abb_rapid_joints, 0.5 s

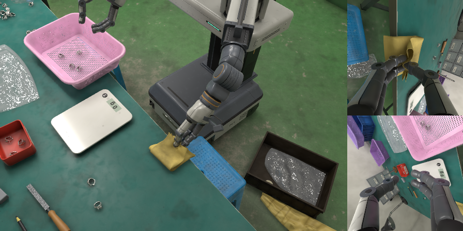R joints -34 112 121 -31 -78 -124, 639 75 1023, 71 -14 -69, -61 37 -70, 25, tips 0 -21 145, 12 20 146, -12 20 146. L joints 36 87 45 32 -52 132, 600 445 788, 71 0 -70, 70 1 71, 0, tips 0 4 146, 12 -5 147, -12 -5 147. Torso joints 477. Camera 906 789 1561, -37 -45 -81, -78 63 1
T_ROB_R: MoveAbsJ [-33.8,112.4,121.5,-31.4,-78.0,-124.0], vmax, fine, tool0;
T_ROB_R: g_MoveTo 24.5;
T_ROB_R: Set_thumb [0.0,-21.5,145.4];
T_ROB_R: Set_index [11.5,20.3,146.5];
T_ROB_R: Set_middle [-11.5,20.0,146.4];
T_ROB_L: MoveAbsJ [36.0,86.8,45.5,31.8,-51.9,132.4], vmax, fine, tool0;
T_ROB_L: g_MoveTo 0.0;
T_ROB_L: Set_thumb [0.0,4.5,146.3];
T_ROB_L: Set_index [11.5,-5.3,147.3];
T_ROB_L: Set_middle [-11.5,-5.5,146.9];
Set_torso [477.2];

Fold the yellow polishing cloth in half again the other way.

T_ROB_R: g_MoveTo 24.6;
T_ROB_R: Set_thumb [0.0,-21.9,145.4];
T_ROB_R: Set_index [11.5,20.8,146.9];
T_ROB_R: Set_middle [-11.5,19.9,146.4];
T_ROB_L: MoveAbsJ [37.4,85.4,30.6,35.8,-49.6,128.0], vmax, fine, tool0;
T_ROB_L: Set_thumb [0.0,-26.5,125.3];
T_ROB_L: Set_index [11.5,19.5,133.1];
T_ROB_L: Set_middle [-11.5,17.8,133.8];
